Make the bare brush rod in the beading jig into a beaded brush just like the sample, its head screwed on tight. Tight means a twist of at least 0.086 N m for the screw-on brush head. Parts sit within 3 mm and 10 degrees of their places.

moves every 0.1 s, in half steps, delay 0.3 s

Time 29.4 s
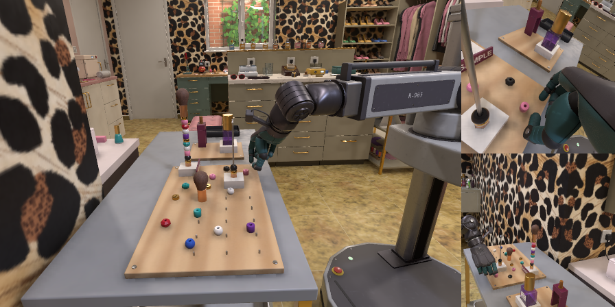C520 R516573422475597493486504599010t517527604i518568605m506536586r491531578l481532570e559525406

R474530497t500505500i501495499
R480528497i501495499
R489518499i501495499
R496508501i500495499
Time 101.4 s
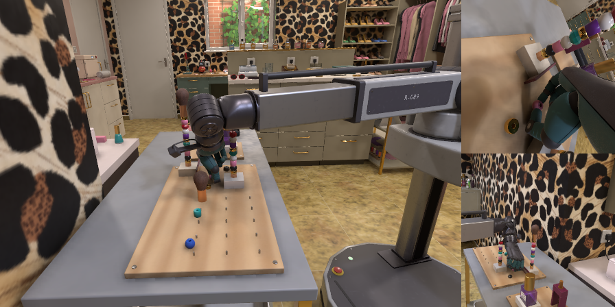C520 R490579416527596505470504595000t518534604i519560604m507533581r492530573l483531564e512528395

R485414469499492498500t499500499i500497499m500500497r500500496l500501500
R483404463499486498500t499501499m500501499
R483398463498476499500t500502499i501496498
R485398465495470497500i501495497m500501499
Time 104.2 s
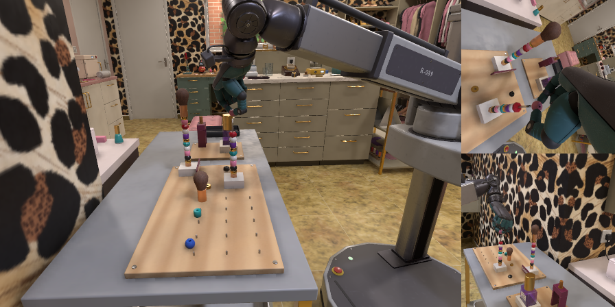C520 R504535408527596508449507586000t518534604i519560604m507533577r491530570l482531562e530489390

R499512502
R499512502
R498508501
R498504501
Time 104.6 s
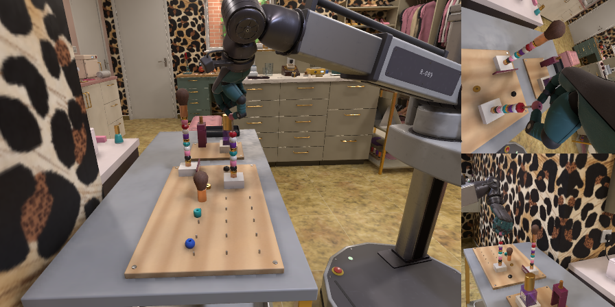C520 R504537408527596508449507586000t518534604i519560604m507533577r491530570l482531562e530491390

hold
hold
hold
hold
R499508502494500508500
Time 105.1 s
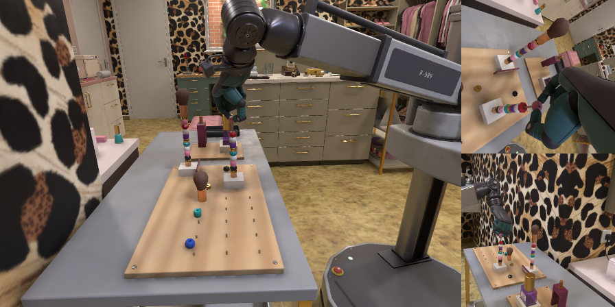C520 R504538408527596508449507586000t518534604i519560604m507533577r491530570l482531562e530493390

R501516502490500515500
R501516502486500523500
R501514502483500526500t500500499i501497498r501500500
R501514504481500527500t500500499i500499500r501500500
R501516502484500524500t500499500i500501500r499500500l500500499
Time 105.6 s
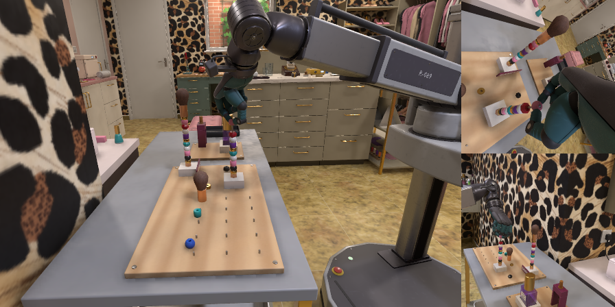C520 R504541407518598503448507585000t518534604i519560604m507533577r491530570l482531562e535494393

R501510502490500515500r499500500l500500499
R498504501t500499500i500501500
Rt500499500i500501500
Rt500497500i499503501l500500501
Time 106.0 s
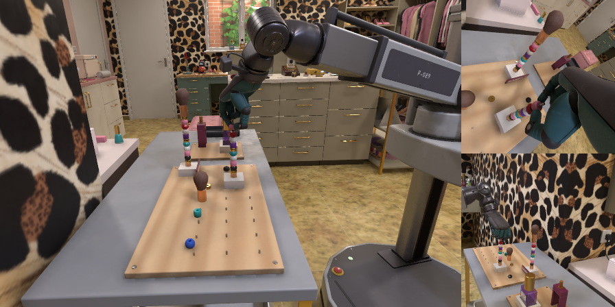C520 R504543407502600492447508584000t518532604i519561605m507533578r491530570l482531562e543497398

Rt500495501i499506501m500501503r500500502l500500502
Rt500496500r500501503l500501506
Rm500502504r500500504l500501506
R502498508500494500500r500501503l500501506
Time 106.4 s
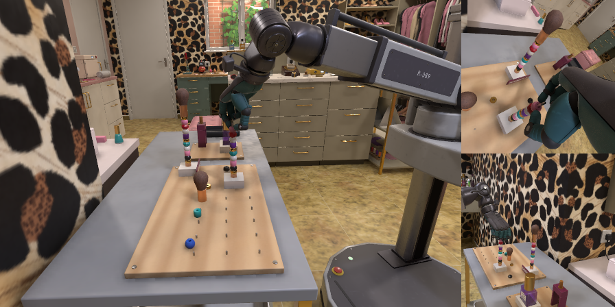C520 R503543407501600492447508584005t518529604i518565605m507534578r491530571l482531562e543497398

R511494522499482498500m499501503r500501503
R515490535501472496500m499501503r500501503l501501502
R510494541500466494500l501501502
R501498539500464494500m500501502
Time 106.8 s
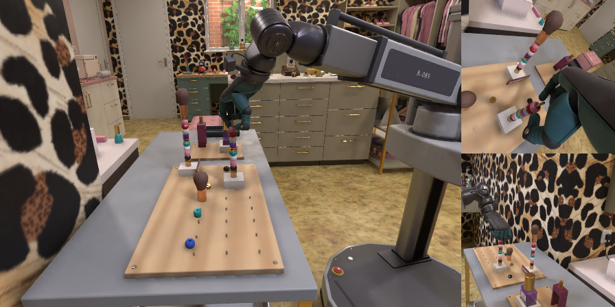C520 R504543409502600492442508581010t518527604i518568606m507535582r491531576l481531569e545496400

R496502537500462494500m500501502
R494504535500462494500
R493506531500462494500m500500502
R492508529500464494500
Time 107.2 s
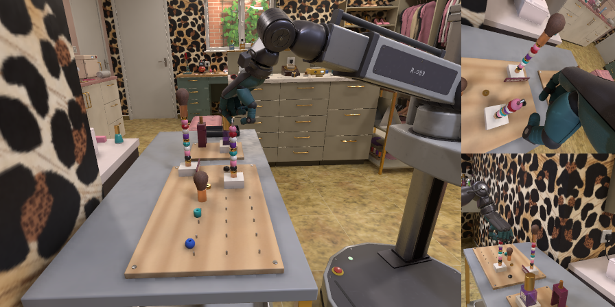C520 R506542418510599494422511561011t518527604i518568606m506536585r491531578l482532570e548495411

R492512528500464494500
R488514524500464494500
R487516520500462494500
R486520517500462494500
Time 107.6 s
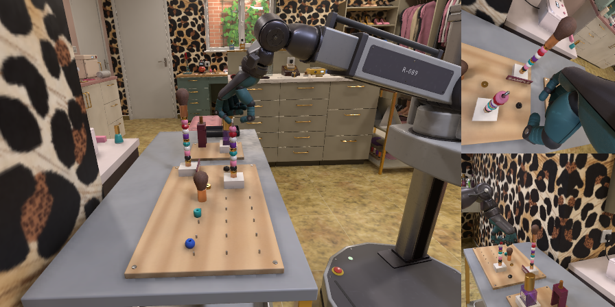C520 R505544423515599497410514541010t518527604i518568606m506536587r491531578l482532570e548496420

R488524510500462492500
R487524504500464492500
R487524498498464494500
R487524491498464494500
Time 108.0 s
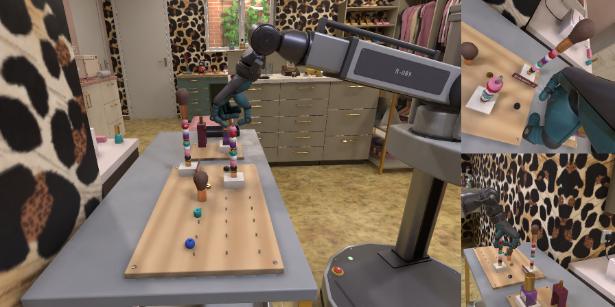C520 R503548427520598502403519515010t518527604i518568606m506536587r491531578l482532570e544499427

R488526487500462494500
R489524484500462494500
R489522483500464494500
R486522481500464494500
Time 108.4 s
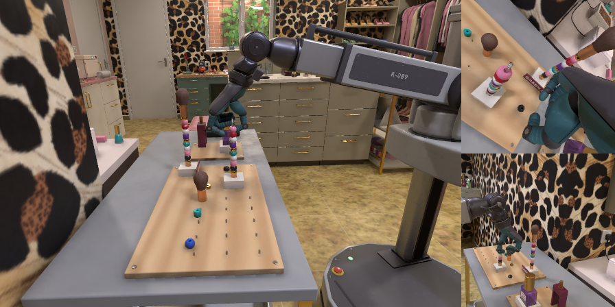C520 R501553425523597508404524489010t518527604i518568606m506536587r491531578l482532570e539502430

R485522479498464494500
R485522477498462494500
R482522474500462492500
R479524471500464492500
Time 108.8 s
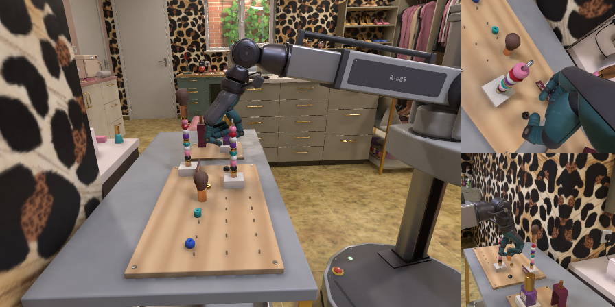C520 R498558421525596514411528464010t518527604i518568606m506536587r491531578l482532570e533505429

R475526466500464494500
R469530459499472496500
R460540449499486498500
R460546449
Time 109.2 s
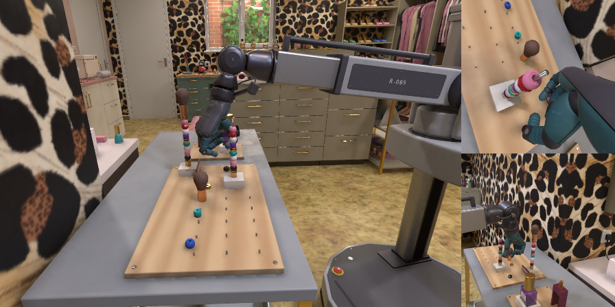C520 R494563416525595521426533441010t518527604i518568606m506536587r491531578l482532570e524509426

R470544461
R483534478498500501500
R493516490
hold
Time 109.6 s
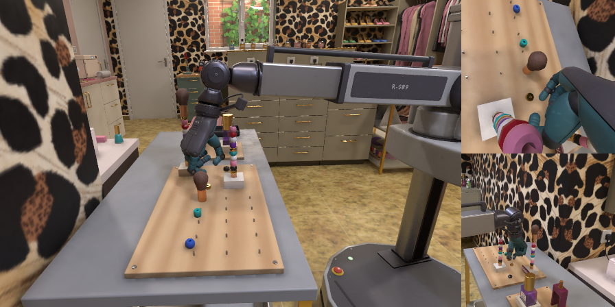C520 R486571406524594523430534437010t518527604i518568606m506536587r491531578l482532570e515516418

hold
hold
hold
R502514499
R504528499
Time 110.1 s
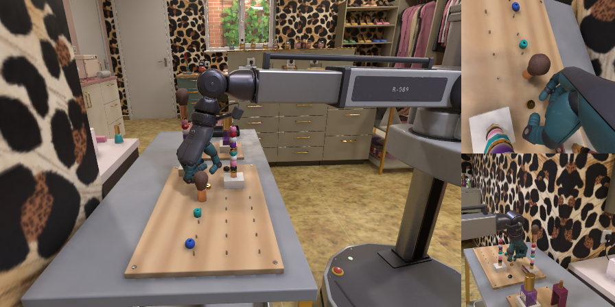C520 R486573405524594522430533436010t518527604i518568606m506536587r491531578l482532570e515518417

R503532497
R501528498t499502500i500498499
R502518499t500505500i501494499
R501514502t500505500
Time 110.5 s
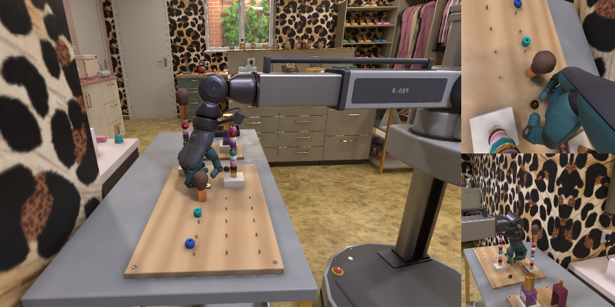C520 R486578404524594522430533437010t518527604i518568606m506536587r491531578l482532570e515521417

R501510502i500497502
R501508502t500502500i500498502
R501508504t500498499i499502502
Rt500501499i500500501m500499498r500499498l501500499
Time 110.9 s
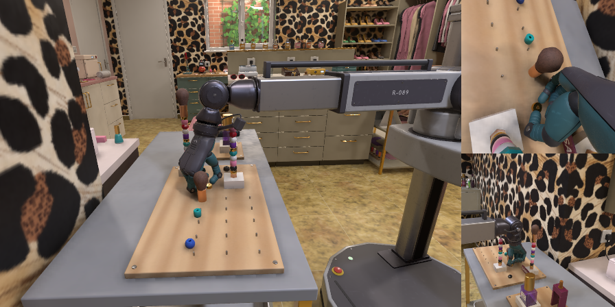C520 R486580404524595522430532436001t518532604i519559602m506536587r491531578l482532570e516523416

Rt500502499i500500501m500498496r500499496l501499497
Rt500504499i500498501m500498496l501499496
Rt500504499m500498496r500499496l501499496
Rt500503499m500499496r500499496l501500497
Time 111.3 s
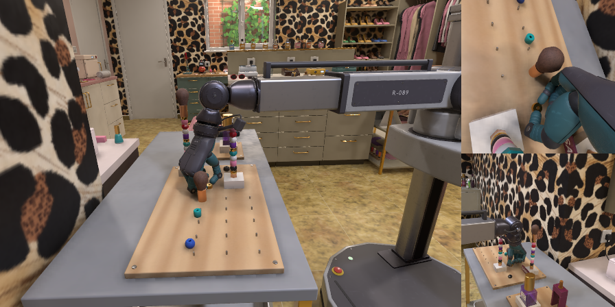C520 R486580404524595522430532436000t518531604i519558602m506535585r492531577l482532569e516523417

Rm500499496r500499496l501500497
hold
R498506501502502499500m500500497r500500497
R498496501501510498500r500500497l501500499
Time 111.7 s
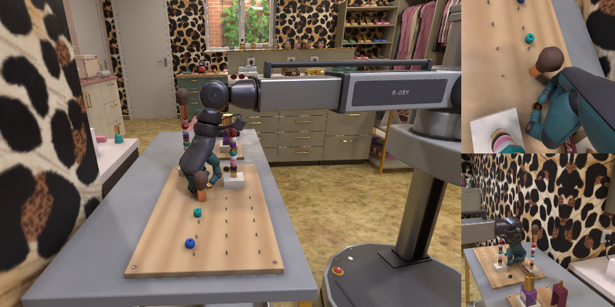C520 R487580404524595522430533436000t518533604i519558602m506534580r492530572l483531564e516523417

R498484499501518498500m500500498r500500497
R499472496501528496500i501496499m500499498r500500497l501500499
R500466494501534496500m500499497r500500496l501500498
R498468494501536496500t500501498i501497499
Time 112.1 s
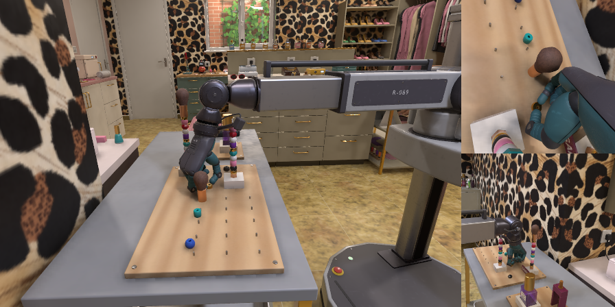C520 R486578404526594521426534441000t518533605i519559603m506534577r492529570l483531562e516522416

R498470492501538496500t500502497i500497498r500500497
R498474492501538496500m500500498r500500497
R500476494503536495500m500500498r499500497l500500499
R499474496503536495500m500500498r499500497
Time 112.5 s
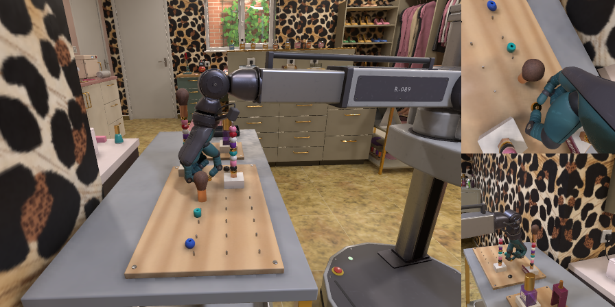C520 R487571402535593512414537465000t518533605i519558603m506533574r492529567l483531560e516516413

R499472496503536495500m500500498
R499474496501536496500
R500474494501536496500
R500470494501536496500
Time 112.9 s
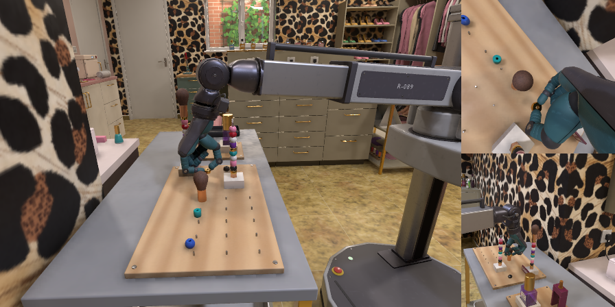C520 R487566401540592505409540487000t518533605i519558603m507533572r492529565l482531558e516511410

R500464494503536495500
R500454494501530496500
R502442491501522496500
R503434497
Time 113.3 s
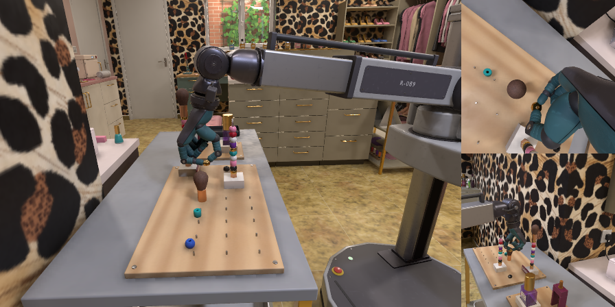C520 R487560399542590495410543511000t518533605i519558603m507533571r492529565l482531558e515505407

R502432506
R505440524500500500500
R511450536
R526460546
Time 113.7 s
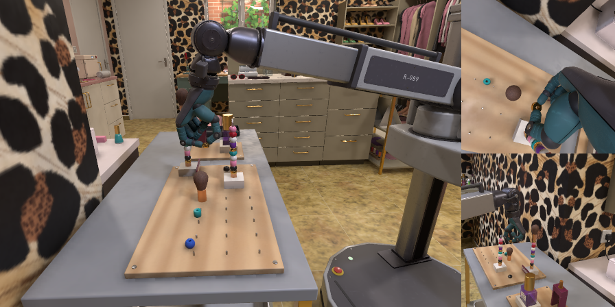C520 R488547398543590491413544520000t518533605i519558603m507533571r492529565l482531558e515494406

R539464547
R556468540
R562474532
R549488519
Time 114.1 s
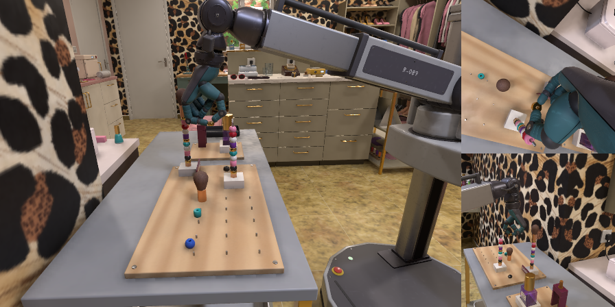C520 R493537406543590490412544520000t518533605i519558603m507533571r492529565l482531558e520486413

R529498508
R513504500
hold
hold
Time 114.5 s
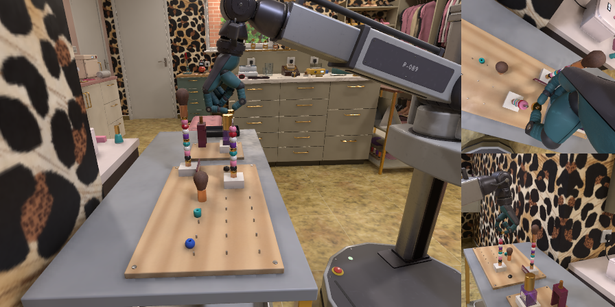C520 R503534410543590490412544520000t518533605i519558603m507533571r492529565l482531558e530484417

hold
R498500499
R496502495
R496502493
R495502491
